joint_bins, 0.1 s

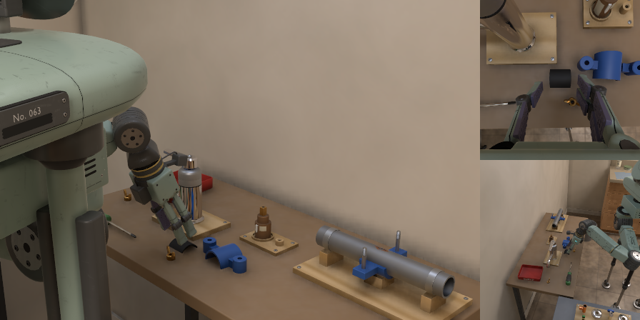R joints -82 84 76 136 95 85 -32, 629 52 832, 35 -14 -93, -37 -93 0, 61. Torso joints 577. Base. Camera -465 -631 1413, 85 41 -32, 44 -90 0

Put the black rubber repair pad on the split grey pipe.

129 127 132 127 132 126 128 121 128 128 128 128
